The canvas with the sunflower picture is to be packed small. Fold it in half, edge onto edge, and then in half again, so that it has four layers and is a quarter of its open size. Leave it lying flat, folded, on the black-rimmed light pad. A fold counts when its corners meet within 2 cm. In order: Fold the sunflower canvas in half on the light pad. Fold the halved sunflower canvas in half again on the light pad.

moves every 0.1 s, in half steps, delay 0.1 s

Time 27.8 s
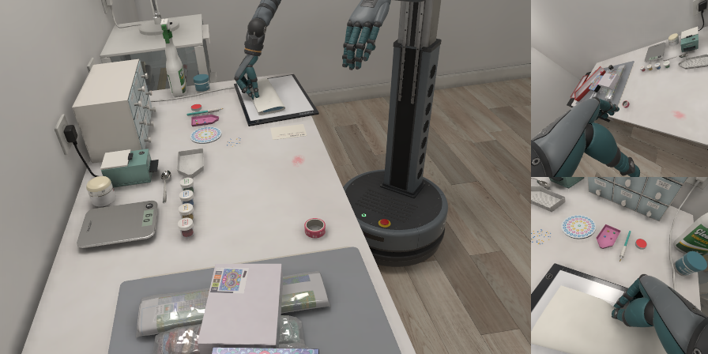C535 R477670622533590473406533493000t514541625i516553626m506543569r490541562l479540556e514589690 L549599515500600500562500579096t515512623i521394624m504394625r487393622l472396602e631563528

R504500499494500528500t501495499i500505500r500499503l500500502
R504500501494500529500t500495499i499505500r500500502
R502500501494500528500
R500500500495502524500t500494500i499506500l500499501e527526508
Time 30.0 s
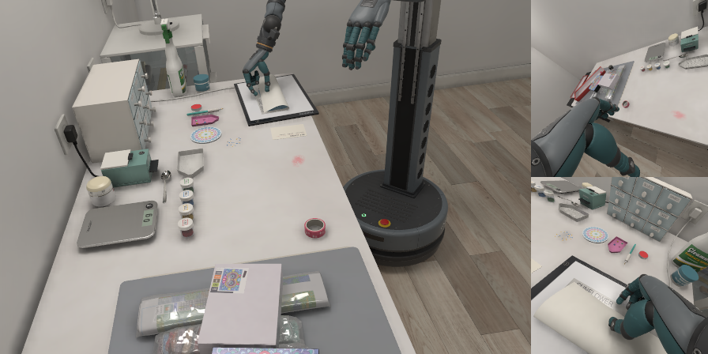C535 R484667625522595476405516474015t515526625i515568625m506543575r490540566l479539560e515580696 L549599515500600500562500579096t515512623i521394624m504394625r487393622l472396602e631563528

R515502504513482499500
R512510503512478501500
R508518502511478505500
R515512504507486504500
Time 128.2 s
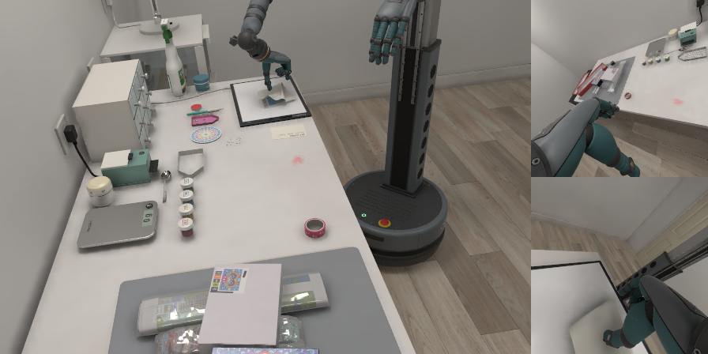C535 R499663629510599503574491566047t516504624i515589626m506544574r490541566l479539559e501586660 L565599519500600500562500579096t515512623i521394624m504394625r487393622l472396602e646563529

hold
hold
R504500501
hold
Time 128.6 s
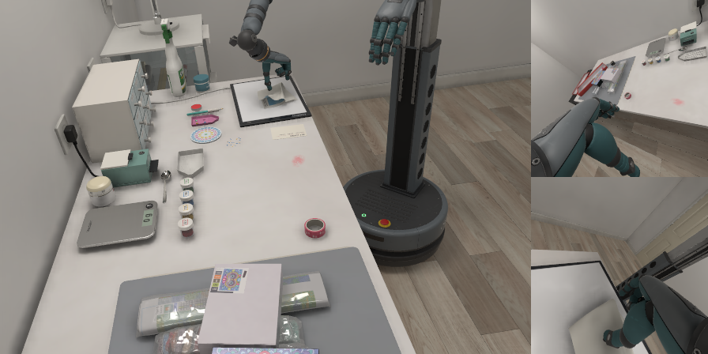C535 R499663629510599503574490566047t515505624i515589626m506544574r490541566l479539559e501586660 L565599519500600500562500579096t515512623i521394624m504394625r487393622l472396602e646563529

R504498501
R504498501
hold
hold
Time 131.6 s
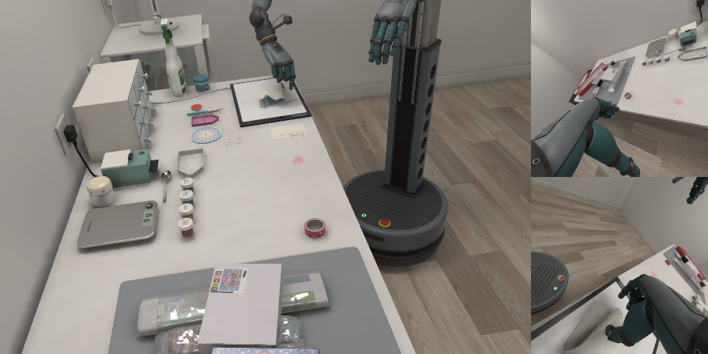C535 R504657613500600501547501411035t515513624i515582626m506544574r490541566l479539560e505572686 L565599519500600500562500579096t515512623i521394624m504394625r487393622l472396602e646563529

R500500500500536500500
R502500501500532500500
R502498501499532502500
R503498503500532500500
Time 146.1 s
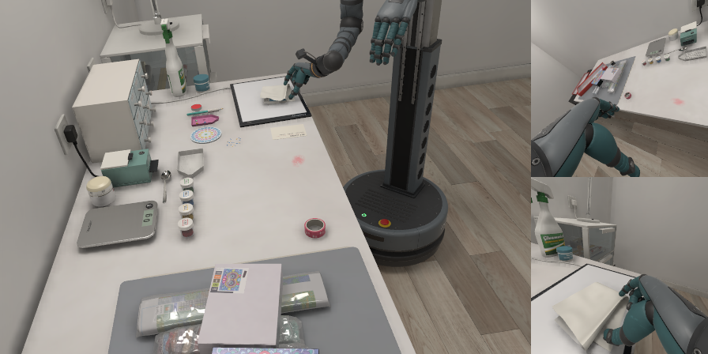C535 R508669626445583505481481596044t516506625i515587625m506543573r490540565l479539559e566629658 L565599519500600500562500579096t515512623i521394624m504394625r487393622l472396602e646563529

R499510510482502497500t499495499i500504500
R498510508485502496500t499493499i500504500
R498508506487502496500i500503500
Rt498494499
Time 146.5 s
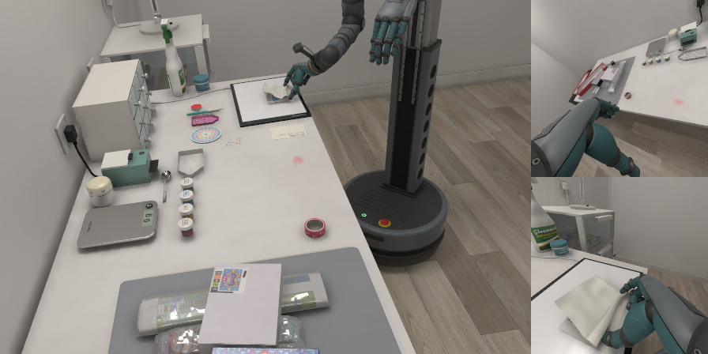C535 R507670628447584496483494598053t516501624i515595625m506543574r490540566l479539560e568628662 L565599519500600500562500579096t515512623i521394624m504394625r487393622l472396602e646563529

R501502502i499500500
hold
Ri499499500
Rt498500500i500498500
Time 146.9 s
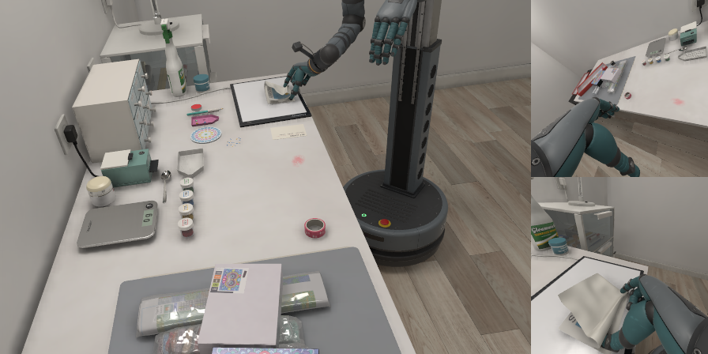C535 R508671627447585494483496599058t515497624i515596625m506543574r490540566l479539560e569628663 L565599519500600500562500579096t515512623i521394624m504394625r487393622l472396602e646563529

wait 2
Rt498501500
hold
R500498500506500502500t498502501
R500496500514498502500
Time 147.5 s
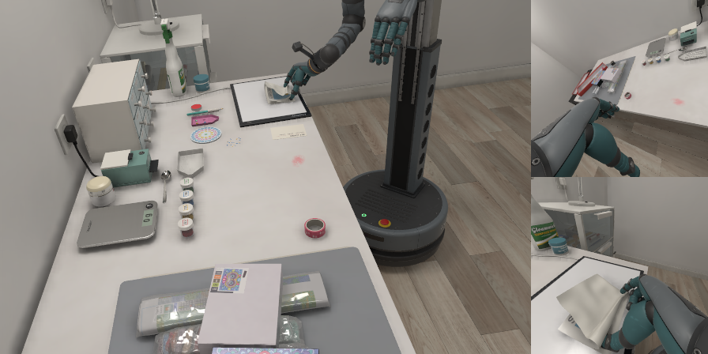C535 R508671627447585494483496598057t515497624i515595625m506543574r490540566l479539560e569628663 L565599519500600500562500579096t515512623i521394624m504394625r487393622l472396602e646563529

R501494498520498503500t498503501
R499494498522498504500t499503500i500499500
R497494497525492501500i500496501e477504485
R493492494532484498500t499505501i500495501m500500498r500500498l500500498
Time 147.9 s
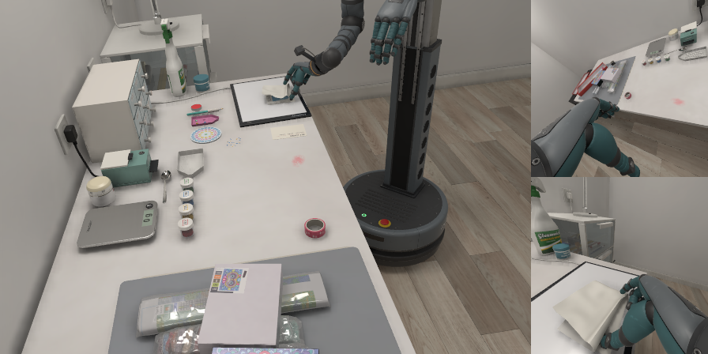C535 R508669627445583504482484597057t515497624i515594625m506543574r490540566l479539560e567628660 L565599519500600500562500579096t515512623i521394624m504394625r487393622l472396602e646563529

R491492493534482499500t499505501i500495501m500500497r500500497l500500497
R491494493532480498500i500497500m500500497
R491498493528476497500m500500497r500500497l501500498
R489500495526472495500r500501498l500501498
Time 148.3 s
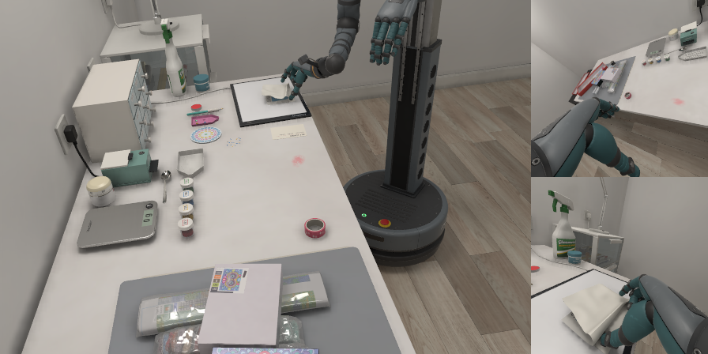C535 R506667625444582515469463588051t517499625i515589626m506543571r490540563l478539557e562629658 L565599519500600500562500579096t515512623i521394624m504394625r487393622l472396602e646563529

R489502495524468494500m500500498r500501498
R491502493522468494500t497502500i500499500
R495504496516480496500
Rt496501500
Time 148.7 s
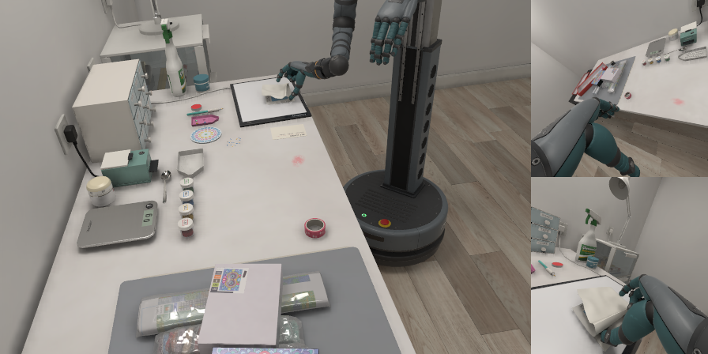C535 R505666623444581516450451571048t519503625i515588626m506543569r490541561l478540555e559628661 L565599519500600500562500579096t515512623i521394624m504394625r487393622l472396602e646563529

Ri500499500
hold
hold
Ri500499500
hold
Rt496500500
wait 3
Rt497500499
hold
Ri500499500
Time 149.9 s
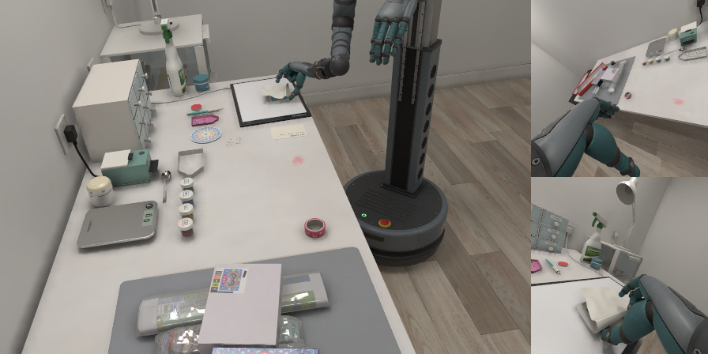C535 R505666622444581516447450569044t518505626i515586626m506543569r490541561l478540555e559628662 L565599519500600500562500579096t515512623i521394624m504394625r487393622l472396602e646563529

R499504504502498501500t497502500i500497500
R496504501504488499500i500496500m500500499
R494502498509476496500t497503500r500500499l501500499
R493502494510470494500t497503500i500497500
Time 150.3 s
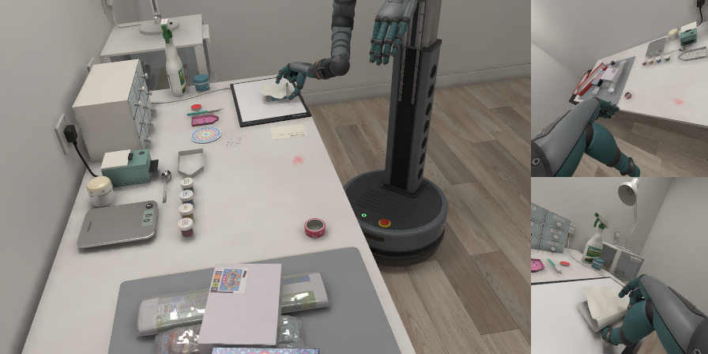C535 R504666622444581515445450566041t518507625i515583626m506543568r490541561l478540555e558628663 L565599519500600500562500579096t515512623i521394624m504394625r487393622l472396602e646563529

R494504492510470494500e501494527
R496502493508470492500t499500499i500503499m500500506r500499505l500499505e511494526
R495502495508470492500t499499499i500503499l500499505e511492528
R493502494508470492500m500500506
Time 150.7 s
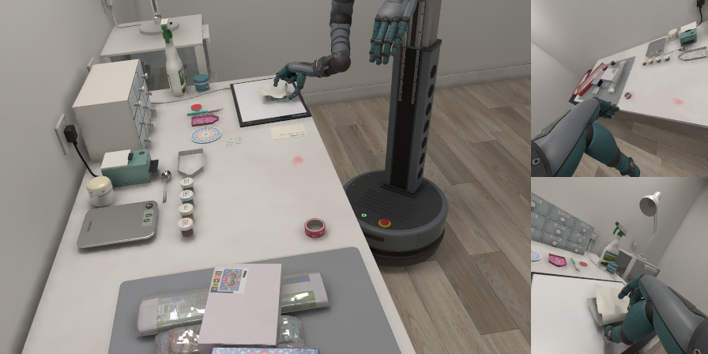C535 R503666620445583508429449548036t516511625i515581626m506543569r490541561l479540555e558627669 L565599519500600500562500579096t515512623i521394624m504394625r487393622l472396602e646563529

R494502492507470490500t499499500i500499500r500500502
R496502493507470490500t499499500i500499500m500500501
R496504493508470488500t499501500i500498500
R497506495503480480500t500503500i500497500m500500499
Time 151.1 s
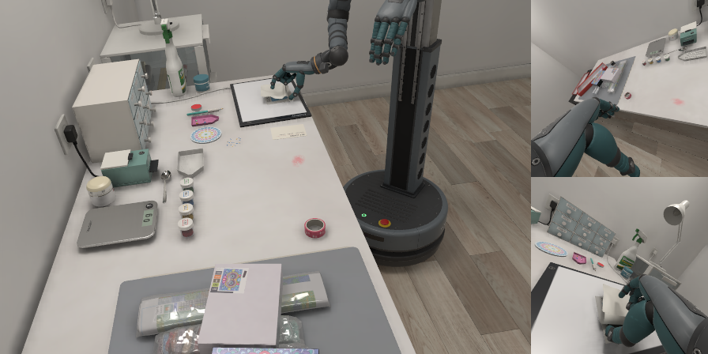C535 R502667618451587501416452527036t515512624i515583625m506543575r491540566l479539559e556624676 L565599519500600500562500579096t515512623i521394624m504394625r487393622l472396602e646563529

R496508499498492470500t500500501i500498500
R495510503495498465500t500500501
R495510503493500465500t500503500i500495500m500500499r499500499l500500499
R498512501493500467500t500501500i500496500m500500501r499500500l500500501
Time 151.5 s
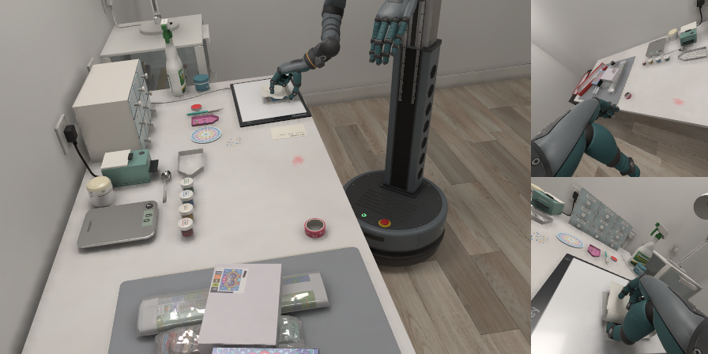C535 R502668617470595497406471519030t515516624i515581625m506543574r491540566l479539559e552622680 L565599519500600500562500579096t515512623i521394624m504394625r487393622l472396602e646563529

R499510502493500471500t500501500m500501500l501500500
R503506503495502480500t500504500i500495500m500500498r500501498l500500498
R506504502m500500497r500500497
R506502500500504500500t500503500i500495500m500500497
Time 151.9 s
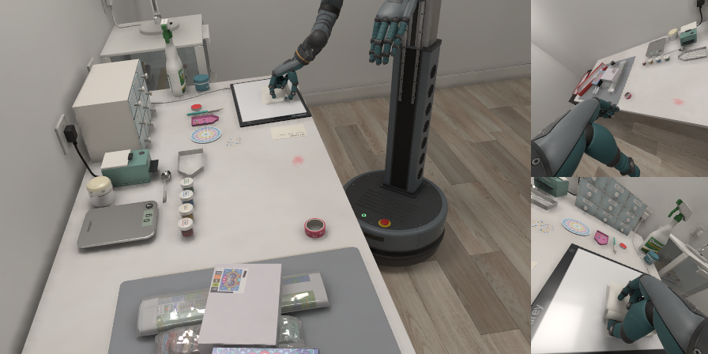C535 R502670617491599493402492520024t515521624i515576625m506544573r490540565l479539559e550621681 L565599519500600500562500579096t515512623i521394624m504394625r487393622l472396602e646563529

R506502500501504502500t500503500i500496500m500500497r500500497l501501498
R506502502t500503500i500496500m500500497l501501498
Rt500503500i500496500m500500497r500501498l501501498
Rt500503500r500501498
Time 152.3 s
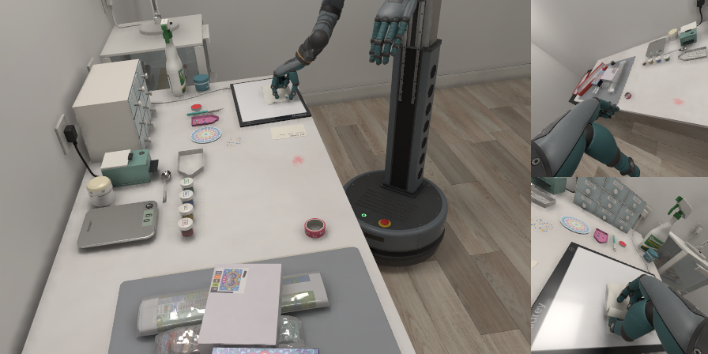C535 R503670616491599493403492521016t515526624i515571625m506544569r490540562l479540556e551622680 L565599519500600500562500579096t515512623i521394624m504394625r487393622l472396602e646563529

Rt500502500r500501499
Rm500500501
Rt500501500m500500502r500500501l500499501
R499500502498500491500m500500503r500500502l500499502
R497498503497498481500m500500503r500499503
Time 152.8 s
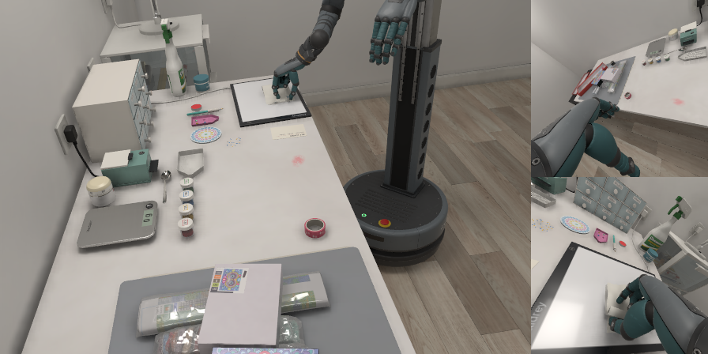C535 R503670616491599493403492521014t515527624i515569625m506543568r490541560l479540555e551622680 L565599519500600500562500579096t515512623i521394624m504394625r487393622l472396602e646563529

R497496503497498474500l500500502
R499496504495498472500m500500502e473494501
R497494503497496472500t500499500r500500501
R495494503497494472500m500500502r500500501
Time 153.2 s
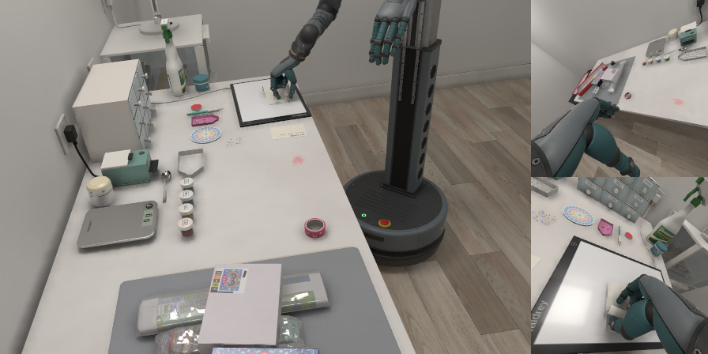C535 R504670617509599491403511520013t515528624i515569625m506543571r490540563l478540557e547621681 L565599519500600500562500579096t515512623i521394624m504394625r487393622l472396602e646563529

R495496503497494472500l501499501
R495496503500494471500r500500501
R493496502500492471500i499500500
R493496502499492473500t500499500i500501500m500501501r500500501l500500501
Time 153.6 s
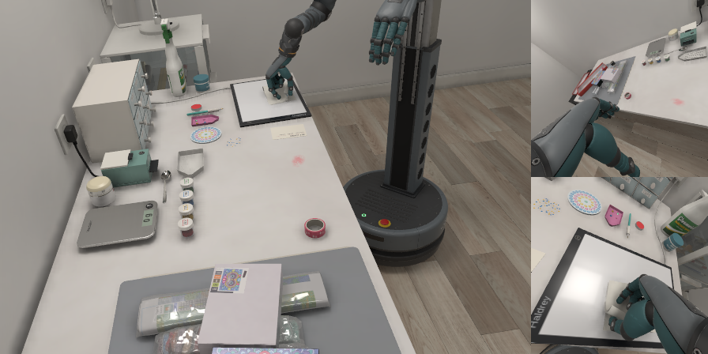C535 R503669617531595491407532516014t515527624i515569625m506543573r490540564l479539558e541619679 L565599519500600500562500579096t515512623i521394624m504394625r487393622l472396602e646563529

R493496504499492473500t500497500m500501502r500500501
R493496502499492473500i500501500r500500501
R496498501501494482500m500500501
hold
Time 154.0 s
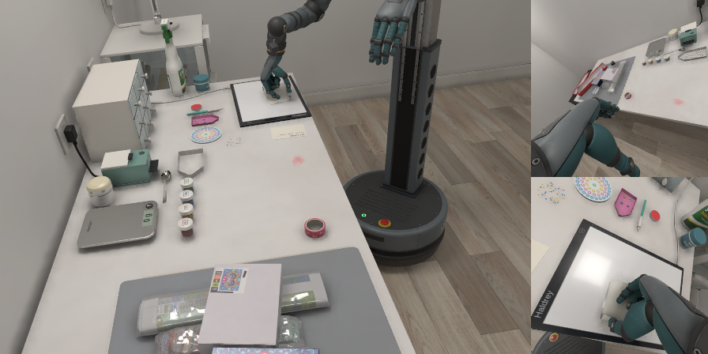C535 R502668617551586493415552510017t515524624i515570625m506544574r490540566l479539559e535618676 L565599519500600500562500579096t515512623i521394624m504394625r487393622l472396602e646563529

R501500502500500500500
hold
Rt500501500i500499500
R499502502499500496500t500502500i500498500
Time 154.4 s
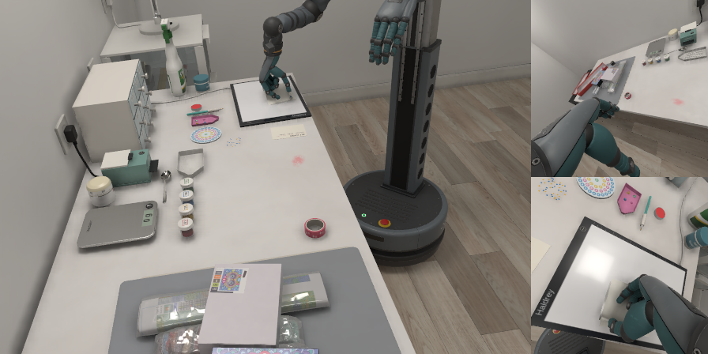C535 R502668617554584494416554509018t515524624i515570625m506544574r490540566l479539559e534618675 L565599519500600500562500579096t515512623i521394624m504394625r487393622l472396602e646563529

R498502501498500491500i500497500m500500498r500500499l500500499
R496502501499502498500t500503500i500497500m499500500r500500501l500500501
R498504501502502509500t500504500i500496500m500500501
R502504501503502518500i500496500m500500501r500500501l500500501
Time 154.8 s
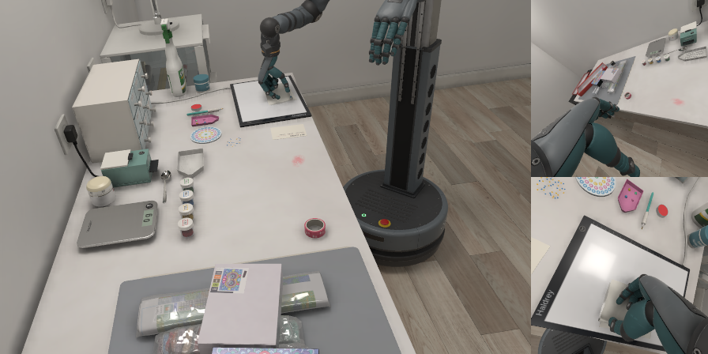C535 R501668617556582493418557509014t515526624i516567625m506544573r490540565l478539559e533618675 L565599519500600500562500579096t515512623i521394624m504394625r487393622l472396602e646563529

R504504501504500524500t500503500i500496500
R506502502503500528500t500503500
R506502500503500528500t500501500r500500499l501500499
R508502500504498524500i499503500
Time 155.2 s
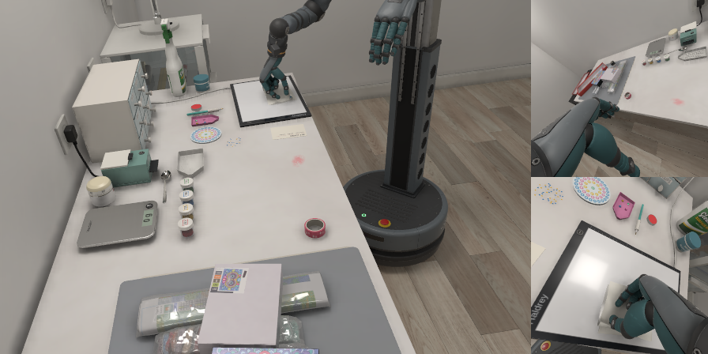C535 R501669618541591495410542511007t515530624i516561625m506543574r490540566l478539560e536618677 L565599519500600500562500579096t515512623i521394624m504394625r487393622l472396602e646563529

R510500501503494519500t500498500i499505500
R510498501500492515500t500497500i499507500
R510498501501492513500i499506500
R510500501501494517500t499494501i499509501
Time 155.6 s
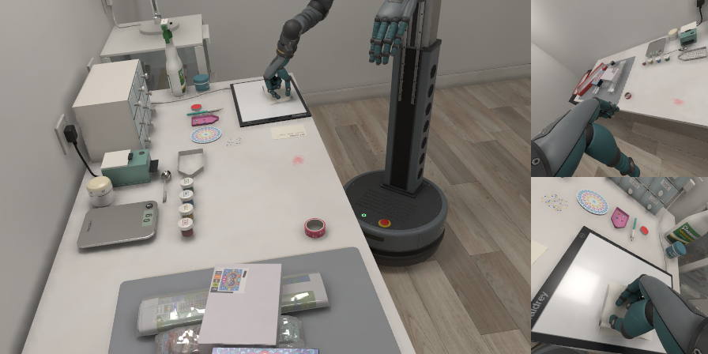C535 R502669618527596498404527508009t515529624i515564625m506544574r490540566l479539559e539618680 L565599519500600500562500579096t515512623i521394624m504394625r487393622l472396602e646563529

R512502501500496521500
R512502501500496521500t500494500i500507500
R510502501501498519500t500495500i500505500
R508504500501500519500t500493500i500506500
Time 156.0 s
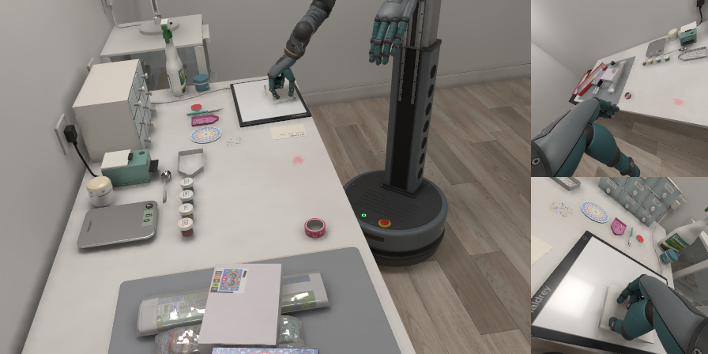C535 R503670618513599499401513504017t515525624i515571625m506544574r490540566l479539559e543619682 L565599519500600500562500579096t515512623i521394624m504394625r487393622l472396602e646563529

R508506500501500519500
R506504502501500513500i500501500
Rt501502500i500498500
Rt501504500i500497500m500500498r500500499l500500499
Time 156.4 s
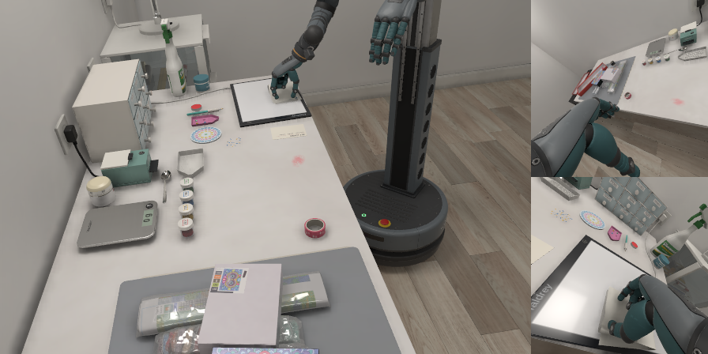C535 R504670618500600500400500504024t514520624i515576625m506544574r490540566l479539559e546619683 L565599519500600500562500579096t515512623i521394624m504394625r487393622l472396602e646563529

Ri500497500m500500497r500501498l500501498
Rt500503500
Rt500503500i500498500m500500498r500500498
Rl500500499
R499500502501498490500t500501500
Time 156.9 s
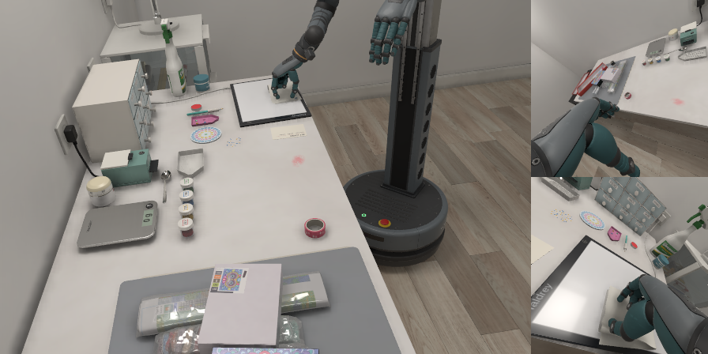C535 R504670617500600500400500504019t515524624i515573625m506544571r490541564l479540557e546619683 L565599519500600500562500579096t515512623i521394624m504394625r487393622l472396602e646563529

R495498503500498479500t500498500m500500502r500500502l500499501e473492499
R493496502499498475500t500496500i500501500l500499502
R495494503499496473500i500501500m500500502l500499502
R497494503500492471500t500496500i500503500m500500502r500500502l500500502
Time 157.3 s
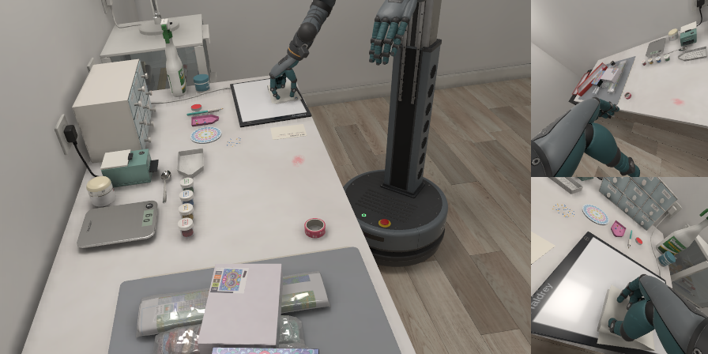C535 R504670618513599500401513503019t515523624i515572625m506543572r490540564l479539558e542618683 L565599519500600500562500579096t515512623i521394624m504394625r487393622l472396602e646563529

R495494505500488471500t500498500m500500502
R495496505501484473500t500497500i500504500
R496496505501482475500
R500496506500476484500t500496500i499506500
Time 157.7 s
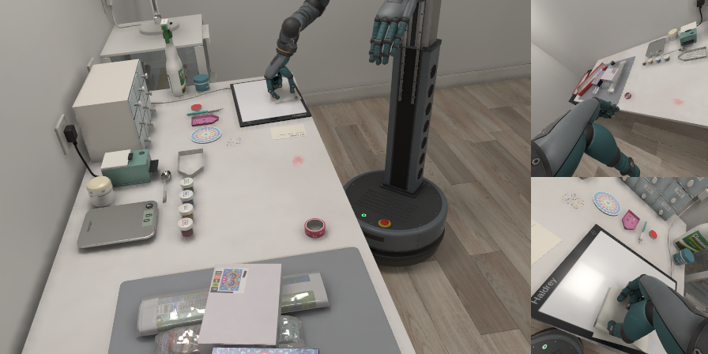C535 R503669618533594502406534494024t515520624i515574625m506543574r490540566l478539560e536616682 L565599519500600500562500579096t515512623i521394624m504394625r487393622l472396602e646563529

R502498507499470496500t500498500
R504498507499466502500t500496500i499507500
R504498507499466502500t500498500
R504500507499466502500t500496500i500507500
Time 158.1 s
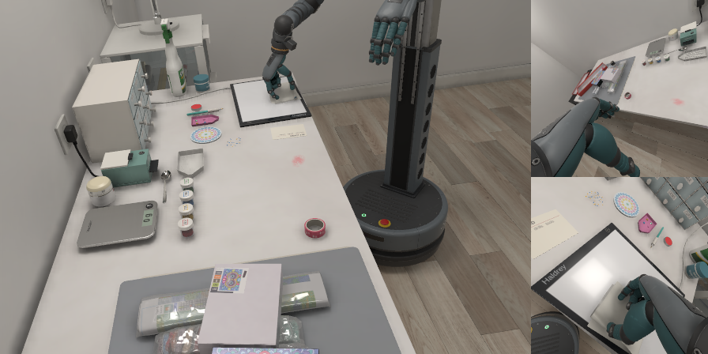C535 R503668620538592511412540474029t515516624i515579625m506543574r490540566l478539560e532612684 L565599519500600500562500579096t515512623i521394624m504394625r487393622l472396602e646563529

R504500509499468502500
R502500507499478502500
hold
Ri500503501
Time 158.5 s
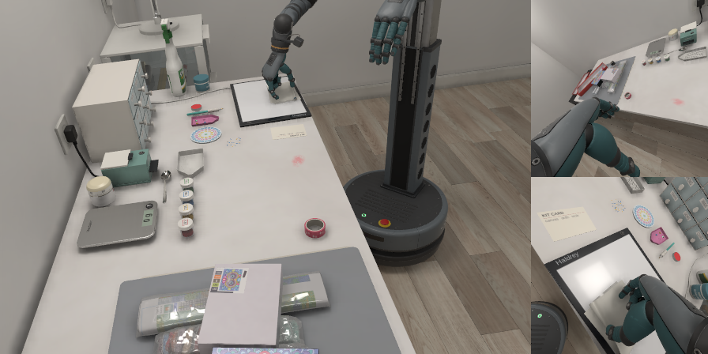C535 R503667622533592519419538455035t515513624i515582625m506543574r490540566l478539560e530609688 L565599519500600500562500579096t515512623i521394624m504394625r487393622l472396602e646563529

hold
Rt500503500i500501501
R500502500498496501500t500502500i500499500
R499504502496492505500m500500499r500500499l501500499
R499504502496490507500t500503500i500497499m500501500r499500500l501500500
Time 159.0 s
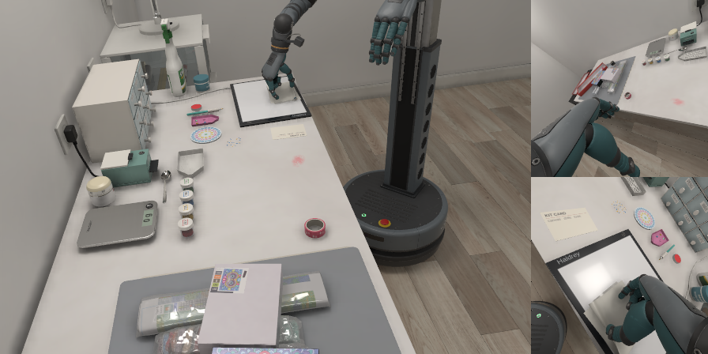C535 R503667621532593519420537453033t515514624i515581626m506543574r490540566l478539560e530608688 L565599519500600500562500579096t515512623i521394624m504394625r487393622l472396602e646563529

R499504502493488509500t500501500m500500499
R498504501493488509500r500500499l500500499
R498504501495490509500t500503500i500497500m500500501r501500500l499500500
R499504502490492514500t500504500i500496501m500500501l500500501
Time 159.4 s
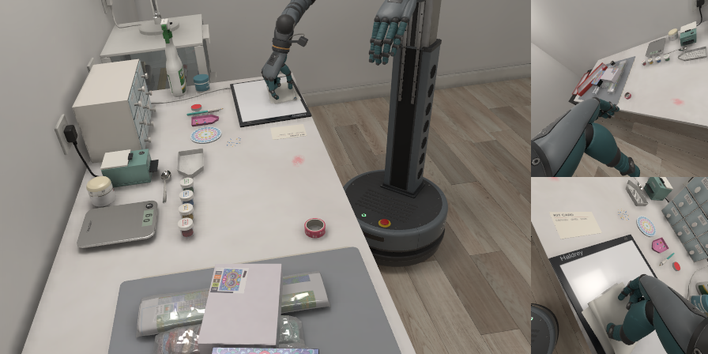C535 R502669622525595517423530444029t515516624i515577625m506544574r490540566l479539560e531607691 L565599519500600500562500579096t515512623i521394624m504394625r487393622l472396602e646563529

R503506503481492522500t500504500i500496501r500500501l500500501
R505506505478494527500t500504500i500496500
R505506505480496528500t500504500
R499504502486496519500t500501500i500497500m500500499r500500499l500500499
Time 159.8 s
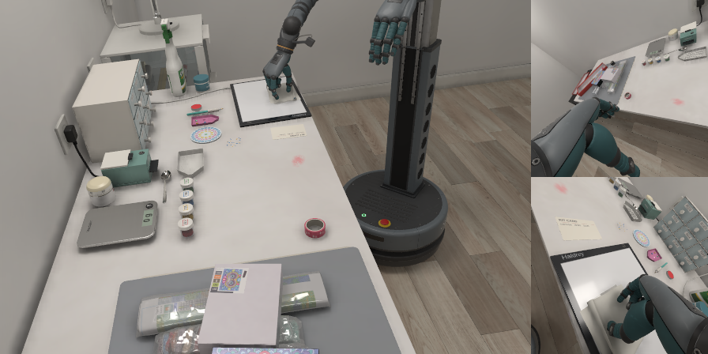C535 R502670622509599507423511437023t515520624i515572626m506544574r490540566l479539560e538606697 L565599519500600500562500579096t515512623i521394624m504394625r487393622l472396602e646563529

R492502500
R480502498i500498500r500500498l501500498
R471502498t500502500i500498500m500500499
R469500500
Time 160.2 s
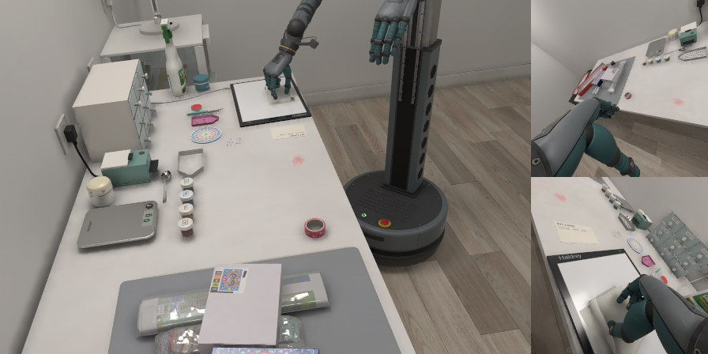C535 R499670621501600501424501435022t515520624i515570626m506543573r490540565l479539559e541606698 L565599519500600500562500579096t515512623i521394624m504394625r487393622l472396602e646563529

R469500500
R473500499t500503500i500498500
R484500500
R491496502
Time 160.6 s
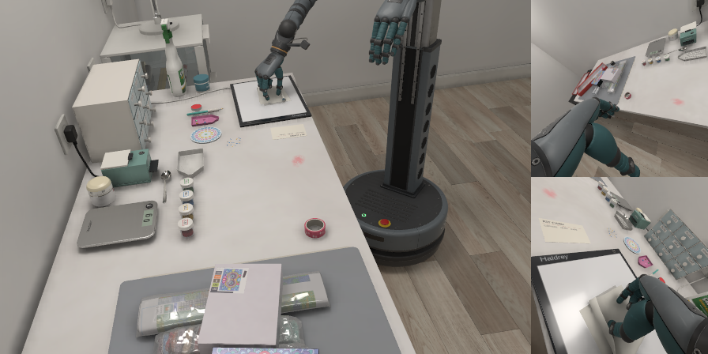C535 R492670621501600501424501435020t515521625i515569626m506543572r490540564l479539558e536605696 L565599519500600500562500579096t515512623i521394624m504394625r487393622l472396602e646563529

R498488501i500501500m500500501r500500501l500500501
R502476501t500499500i500504500m500500502r500500502
R504466499t500501500i500502500
R505460489497512503500t500498500i500504500l500500501
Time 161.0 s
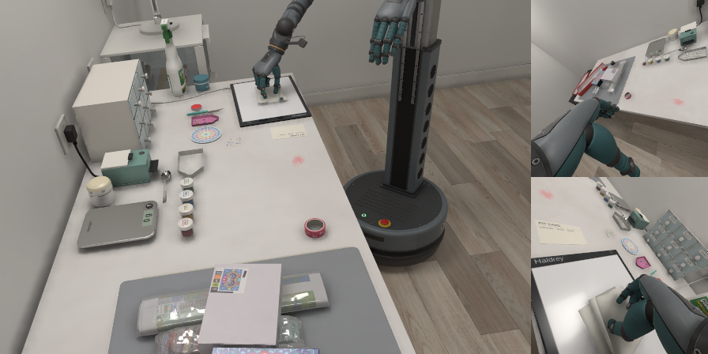C535 R491668621501600501424501436019t515522625i515570626m506543573r490540565l479539559e535604697 L564599519500600500562500579096t515512623i521394624m504394625r487393622l472396602e646563529

R506460477496528507500e517532478
R508472473496530507500
R506488477496526507500
R506498479496524505500
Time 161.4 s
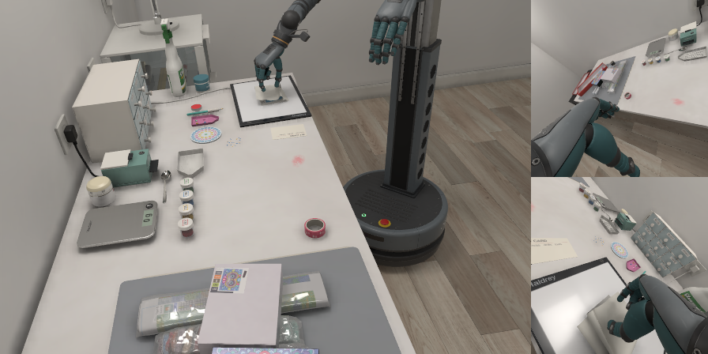C535 R492660617497600498414497448023t515521625i515574626m506543574r490540566l479539560e537608694 L565599519500600500562500579096t515512623i521394624m504394625r487393622l472396602e646563529

R505500481496522505500
R505500489499514504500
R503500497499504502500
hold
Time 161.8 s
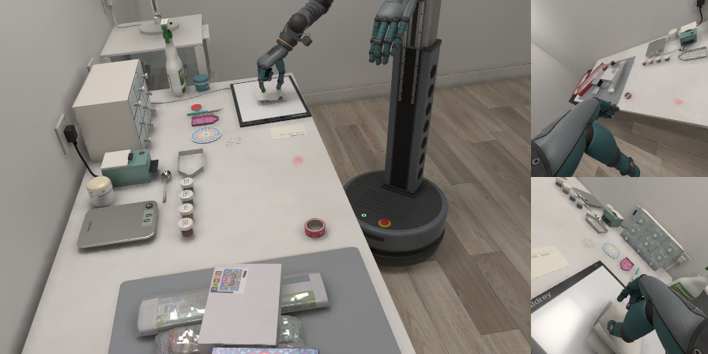C535 R493660612493600497408493462023t515520625i515574626m506543574r490540566l479539560e542616687 L565599519500600500562500579096t515512623i521394624m504394625r487393622l472396602e646563529

hold
hold
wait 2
R501502502
hold
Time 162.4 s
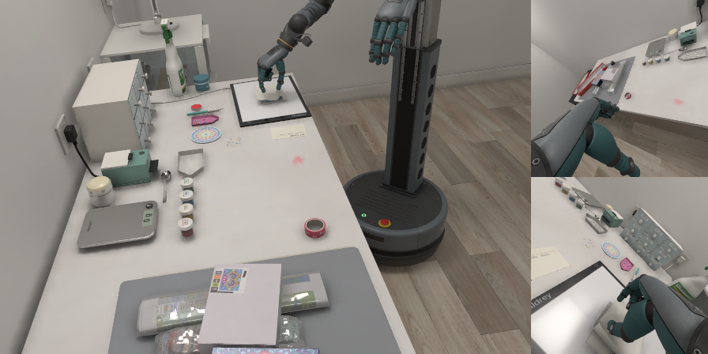C535 R493660612493600497408492462023t515520625i515574626m506543574r490540566l479539560e542616687 L565599519500600500562500579096t515512623i521394624m504394625r487393622l472396602e646563529

hold
hold
R499502496514496496500i500499500
R498504491527492493500t500501500
R497504489529492492500
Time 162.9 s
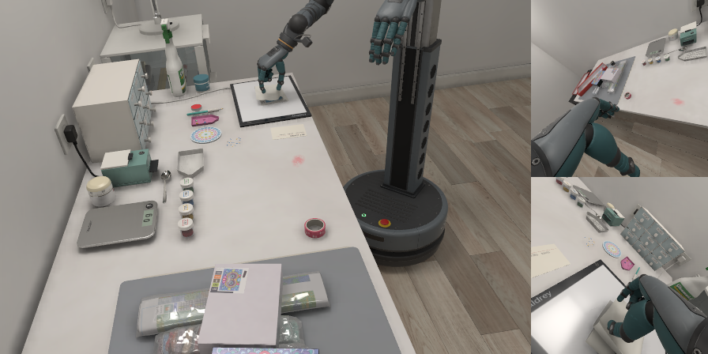C535 R493661612494600501408495461023t515520625i515574626m506543574r490540566l479539560e541616686 L565599519500600500562500579096t515512623i521394624m504394625r487393622l472396602e646563529

R498506491530492490500i500499500
R500506492532490490500
R499506489532490490500t500501500i500499500
R499506489530492490500
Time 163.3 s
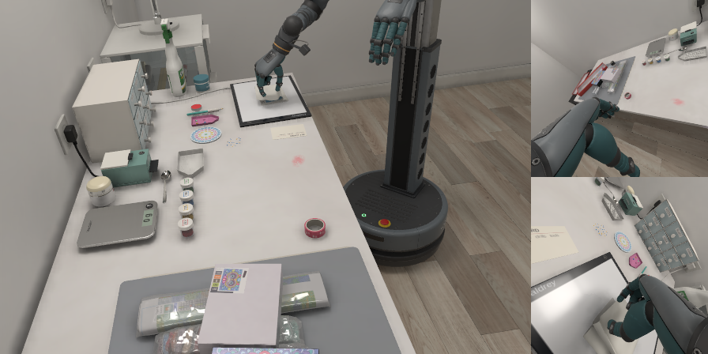C535 R492662611500597525411512455022t515521625i515573626m506543574r490540566l479539560e533617675 L565599519500600500562500579096t515512623i521394624m504394625r487393622l472396602e646563529

R499506489529490492500i500499500
R499508487529490492500
R499510489531492492500t500501500i500499500
R499510489529492492500
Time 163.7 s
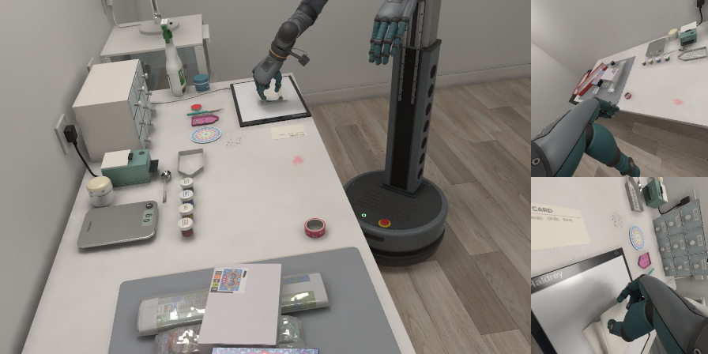C535 R492663609504588547416529454020t515522625i515572626m506543574r490540566l479539560e527618663 L565599519500600500562500579096t515512623i521394624m504394625r487393622l472396602e646563529

R499508489527490491500
R502504494516494494500
hold
R502498501500500500500
